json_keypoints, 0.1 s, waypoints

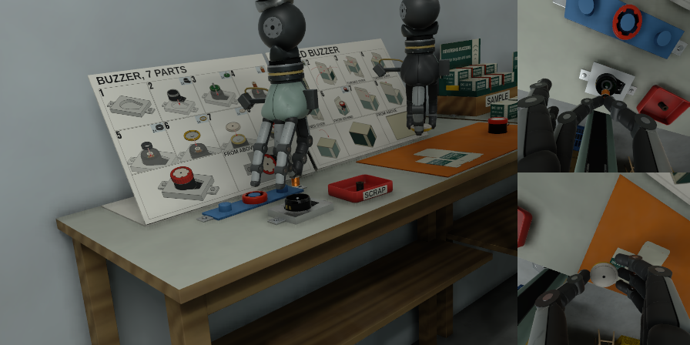R 351 -365 97, 2 -3 -100, 26 -96 3, 39, tips 0 -29 145, 23 25 147, 0 28 147, -23 25 146. L 441 -3 86, -1 0 -100, -1 -100 0, 0, tips 0 9 145, 23 -82 144, 0 -6 147, -23 -78 145. Base. Camera -58 764 318, 58 -78 -25, -81 -58 -9
{"right": {"points": [348.1, -361.9, 216.5, 342.8, -336.7, 95.6, 358.2, -393.5, 97.5], "thumb": [0.0, -28.9, 145.1], "index": [23.0, 25.1, 146.5], "middle": [0.0, 27.7, 146.9], "ring": [-23.0, 25.1, 146.3]}, "left": {"points": [442.3, -3.4, 206.5, 440.5, -13.2, 86.5, 440.6, 6.8, 86.5], "thumb": [0.0, 8.8, 144.5], "index": [23.0, -81.5, 143.8], "middle": [0.0, -6.2, 146.7], "ring": [-23.0, -78.1, 145.0]}, "base": [0.0, 0.0, 0.000]}

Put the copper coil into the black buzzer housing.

{"right": {"points": [348.1, -361.1, 216.9, 344.6, -342.7, 96.3, 356.5, -385.7, 97.7], "thumb": [0.0, -26.5, 144.8], "index": [23.0, 25.0, 147.3], "middle": [0.0, 24.0, 146.3]}, "left": {"points": [442.2, -6.2, 203.7, 441.4, -17.3, 83.8, 441.5, 3.0, 83.6], "thumb": [0.0, 3.0, 141.8], "index": [23.0, -81.2, 144.0], "middle": [0.0, 3.1, 141.8], "ring": [-23.0, -78.0, 145.0]}, "base": [0.1, -0.5, 0.001]}
